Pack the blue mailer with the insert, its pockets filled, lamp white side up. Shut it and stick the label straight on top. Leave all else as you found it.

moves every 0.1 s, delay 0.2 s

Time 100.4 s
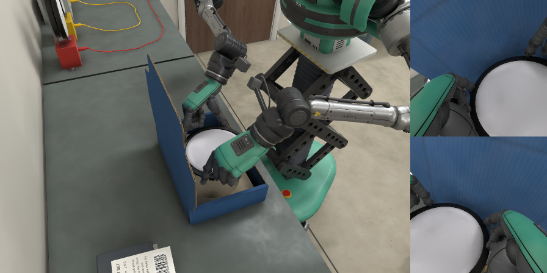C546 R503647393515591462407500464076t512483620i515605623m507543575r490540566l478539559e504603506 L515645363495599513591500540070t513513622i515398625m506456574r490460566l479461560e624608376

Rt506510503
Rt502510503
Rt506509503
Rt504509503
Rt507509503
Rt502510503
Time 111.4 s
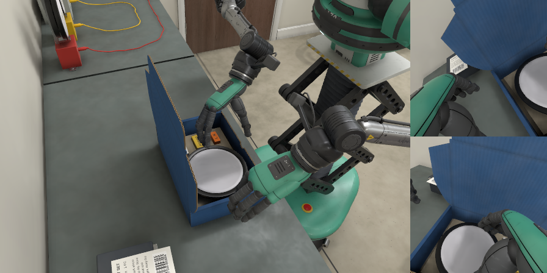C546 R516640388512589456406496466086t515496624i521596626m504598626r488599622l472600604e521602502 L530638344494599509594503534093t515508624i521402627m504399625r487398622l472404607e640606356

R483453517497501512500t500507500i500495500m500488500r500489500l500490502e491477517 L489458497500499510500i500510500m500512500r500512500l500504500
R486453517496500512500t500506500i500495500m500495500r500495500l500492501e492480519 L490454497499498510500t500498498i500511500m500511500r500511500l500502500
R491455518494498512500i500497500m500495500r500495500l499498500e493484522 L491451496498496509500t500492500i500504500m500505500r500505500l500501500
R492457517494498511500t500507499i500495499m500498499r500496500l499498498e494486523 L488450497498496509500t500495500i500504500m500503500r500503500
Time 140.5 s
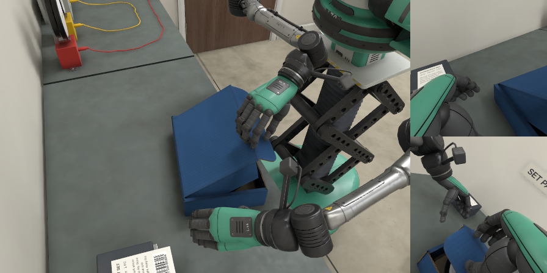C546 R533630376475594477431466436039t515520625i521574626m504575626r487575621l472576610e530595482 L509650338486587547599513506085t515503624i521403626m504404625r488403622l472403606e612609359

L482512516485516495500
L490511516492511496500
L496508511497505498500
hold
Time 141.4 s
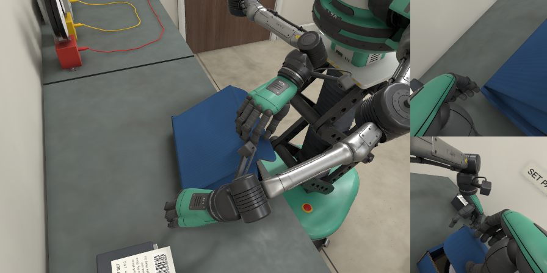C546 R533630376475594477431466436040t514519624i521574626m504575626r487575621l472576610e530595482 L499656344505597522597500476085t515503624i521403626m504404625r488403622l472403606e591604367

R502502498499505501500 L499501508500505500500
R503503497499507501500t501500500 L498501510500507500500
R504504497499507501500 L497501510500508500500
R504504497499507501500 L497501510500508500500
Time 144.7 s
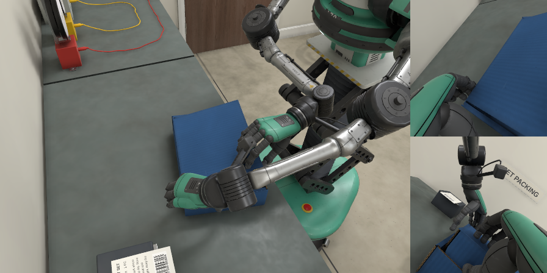C546 R533648373448580469431440460043t517514624i521572625m504573625r487569621l472570610e545619478 L499658354509598520590500457085t515503624i521402625m504404625r488403622l472403606e588604370

R508489519508504484500r500501500l500501500e492495502
R504486526508507484500t500501500e485488503 Li501502500
R500486529508509486500i500501500m500501500r500502500l500502500e482482504 L500499500i501500500
R496498523506507490500i500502500m500502500r500506500l500507500e484485505 L497497496i500498499
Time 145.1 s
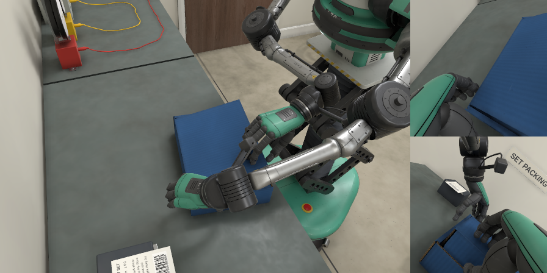C546 R537647378462590479420457458043t516515624i522574625m504574625r487570621l472571610e545619479 L500658354510597520590500456081t515503624i524411627m504404625r488403622l472403606e588604370

R491511513504504493500t499501501m500502501e488490506 L494494493i500497499
R493520505502502496500t499501501m500502501e495498504 L493493492i498495499
R497521502e500503502 L494492493i497494499
R501520501 Le478484517
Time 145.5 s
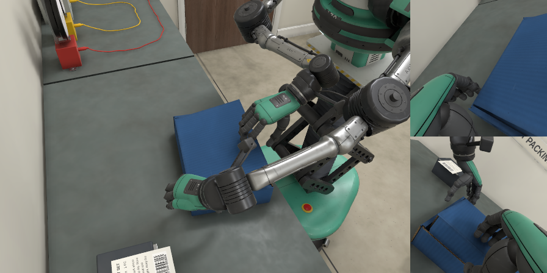C546 R536646387475596489411473463044t516516624i522575625m504575625r487575621l472577610e538614481 L499657353510597520590500456081t515503624i524410626m504404625r488403622l472403606e585602372

R501518501 L499498499
R501516500
R501514500m500501501 Li500499500
R500511500i500501500m500501501
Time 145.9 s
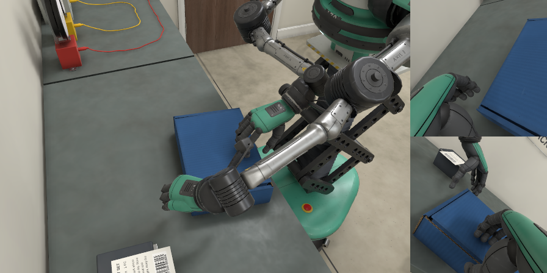C546 R536654388476597490411474463043t515517625i522575625m504576625r487576621l472578610e539615482 L497655351509597520590500456084t515503624i521404625m504404625r488403622l472403606e577596378

hold
R499510500i499500501m500500502
hold
hold
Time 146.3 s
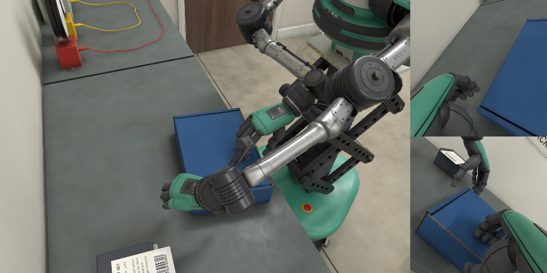C546 R536655388474596489411472464045t515517625i521577625m504577624r487576621l472578610e540616482 L497654351509598520590500456085t515503624i521403625m504404625r488403622l472403606e577596378

Rm501499502
R498507500t500501500i500499500m501500501r500499500l500498500 L499495497
R498500500t500506499i500497499 L499484494500499500500e510499489
R498492500t500511498i500494499m500498500r500496500l500496500 L502477490500497502500t500504500i500496500m500495500r500495500l500497498
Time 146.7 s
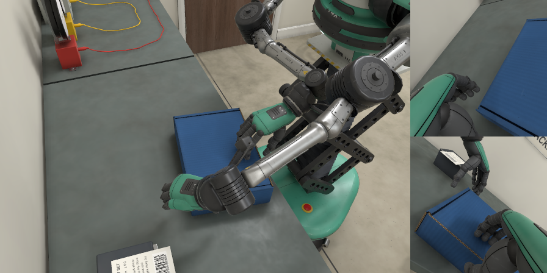C546 R536655388474596489411472464045t515517625i521577626m503578625r487576621l472578610e539616482 L497654351510598520590500456085t515503624i521403625m504404625r488403622l472403606e577596378

R498485500t501517497i500491499m500496500 L508476491500495504500t500509499i500494500m500490500r500490500l500493496
R500479500t501517497i500491499m500495499 L513477493500494505500
R501479501t499495501i500501500m500500501e494486498 L514477495500494506500i500495499
R500481502i500504501m500498501e492482498 L517486496500491509500
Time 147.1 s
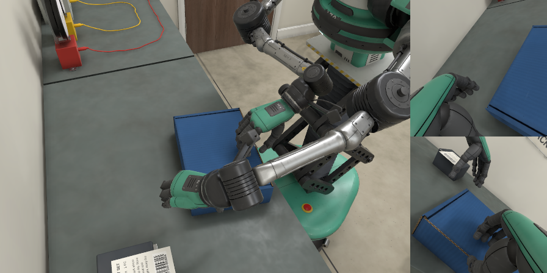C546 R535652388476597490411474463027t516530622i521569625m504575625r487573621l472575610e539615482 L499646348506598520592503460096t515510624i521397625m504397626r488396622l473400605e586599369

R498482502e492483499 L522497498500487512500
R498485502t500495501e493489500 L526505499499484514500
R497487503500500501500e493491502 L523506496499482517500
R496491506e492490504 L515505491498482519500
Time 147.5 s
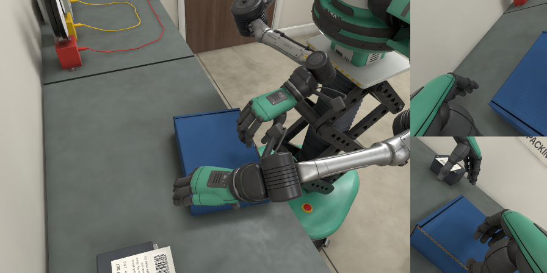C546 R535644388476597490411474463034t515523624i521572625m504572626r487572621l472574610e536610481 L506642346489598519596515475096t515512623i521395624m504394625r488393622l473398603e608604359

R492493510500499501500e489488508 L500500481499484519500
R489496514e487492513 L486499472499486519500
R485497518500499501500e485497519 L479503465498486519500
R482498520500499501500e484499522 L479509464495484520500
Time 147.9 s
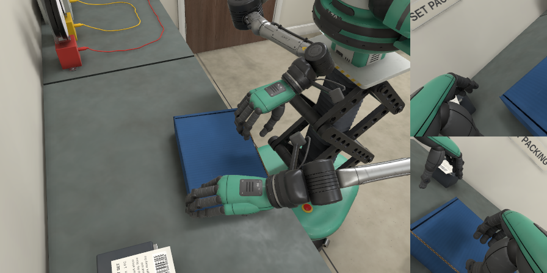C546 R533640391475596490411473463035t515522624i521572625m504572626r487572621l472574610e533605483 L509642340461591512592540497096t515512623i521394624m504394625r488393622l473398603e630606355

R481498522500498501500 L482513466493483520500
R483498522500498501500 L486516471492483519500
R486498518500499501500 L491517477492484516500
R489500513501500501500 L495517483494487511500
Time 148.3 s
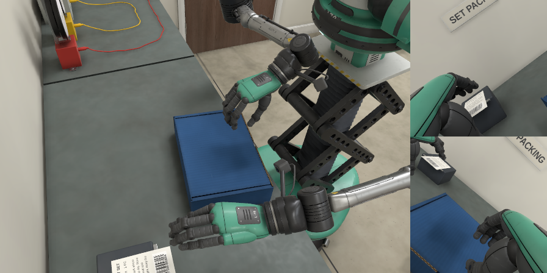C546 R526640400474596489412472461035t515522624i521572625m504572626r487572621l472574610e526604492 L500645325436577495576564513096t515512623i521394624m504394625r488393622l473398603e627615359

R494500507 L498511491496493505500
L499504497498497502500
hold
hold
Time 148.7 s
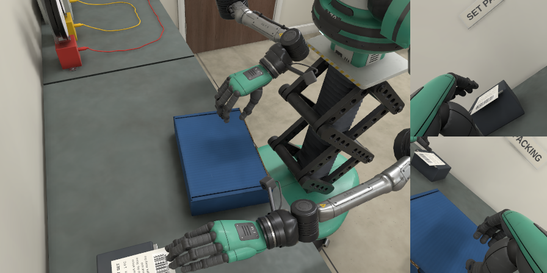C546 R522640405473596490413472460035t515522624i521572625m504572626r487572621l472574610e523605498 L498650318429567480565574518096t515512623i521394624m504394625r488393622l473398603e623630369

hold
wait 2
Li501500500m501500500r500513501l499501500
Li502500500r500541494l502525506
Lm502500500r502562468l506554492
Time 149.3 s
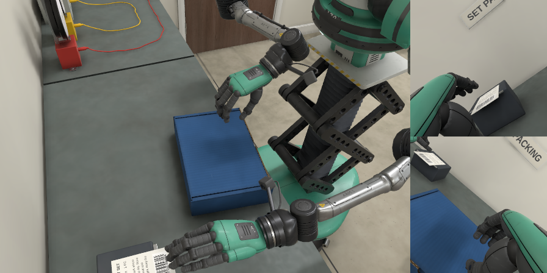C546 R522640404473596490413472460035t515522624i521572625m504572626r487572621l472574610e523604498 L498650318429567479564574518096t515512623i521394624m504394625r488394622l473398603e623630369

Li502499500r502551450l506559465
Li501498499r502525456l503536454
Lr501505477l501509466
Ll501499485
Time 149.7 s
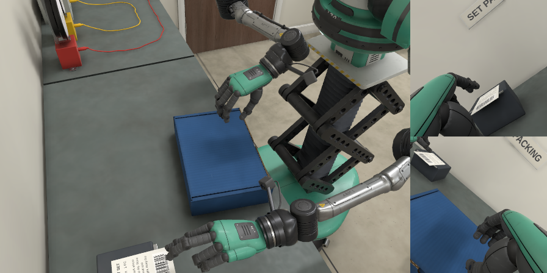C546 R522640404473596490413472460035t515522624i521572625m504572626r487572621l472574610e523604498 L498650318429567479564575518096t515512623i523396625m506394625r490459583l478459585e623630369

Lt500499500i500502501m500501500r500499494l501499494
Lt500494501i500511501m500507500
Lt500489501i500516501m500512500
Lt500485501m500512500r500500499
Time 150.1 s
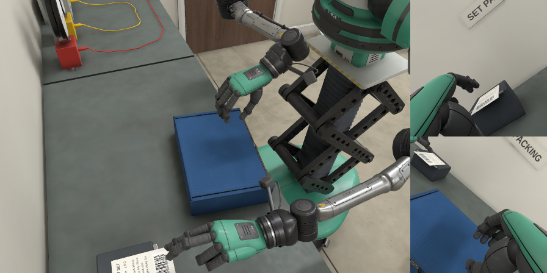C546 R522640404473596490413472460035t515522624i521572625m504572626r487572621l472574610e523604498 L498650318429567479564575518096t515511623i524395625m506394625r490460568l479461560e623630369

Lt500487501i500510500m500512500
Lt500488500i500511500m500512500
Lt500487500i500512500m500512500
Lt500489500i500512500m500512500
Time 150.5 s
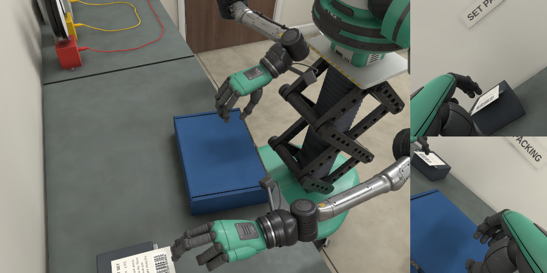C546 R522640404473596490413472460035t515522624i521572625m504572626r487572621l472574610e523604498 L498650318429567479564574518069t515496625i524413625m506410625r490460566l479461560e623630369

Lt500489500i500512500m500512500
Lt500491500i500507500m500512500
Lt500491500i500505500m500505500
Lt500497500i500503500m500505500
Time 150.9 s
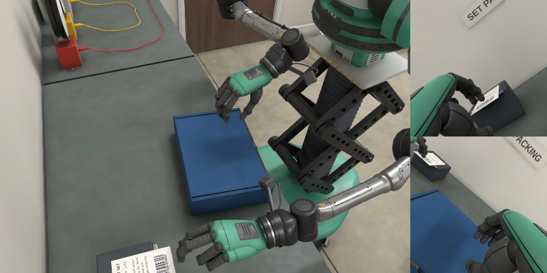C546 R522640404473596490413472460035t515522624i521572625m504572626r487572621l472574610e523604498 L498650318429567479564574518040t515482625i524428626m506425625r490460566l479461560e623630369

Lt500496500m500503500
Lt501498499
Lt500499500
L495500498t500499500
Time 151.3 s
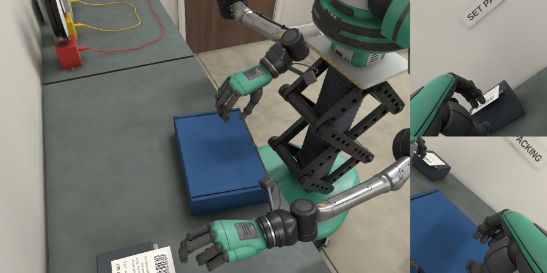C546 R522640404473596490413472460035t515522624i521572625m504572626r487572621l472574610e523604498 L498650318429567479564574518028t515475624i524432625m506432625r490460566l479461560e623630369

L487500494t500499500
L481500492
L479500493
L481499494
L484498495
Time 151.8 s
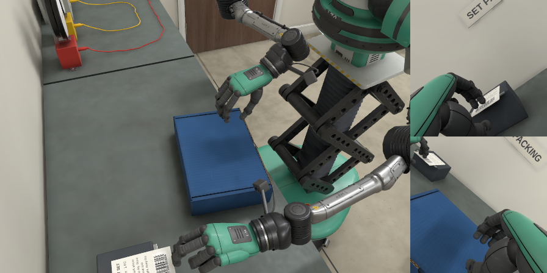C546 R522640404473596490413472460035t515522624i521572625m504572626r487572621l472574610e523604498 L493650316428567479564575518026t515474624i524432625m506432625r490460566l479461560e616630371

L489499497
hold
hold
L501499500i500501500m501501500
